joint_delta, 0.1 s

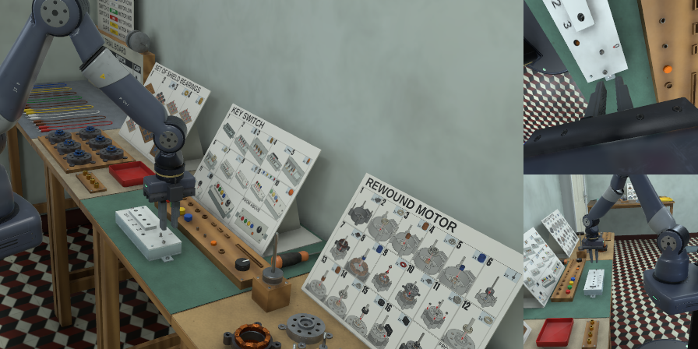R joints 46 40 94 0 47 62, 359 -310 90, 0 1 -100, 95 -32 0, 17. Torso joints 512. Base. Camera -453 -1259 747, 71 59 -38, 66 -75 8

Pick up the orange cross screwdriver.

R516536413520553597500 B500500500
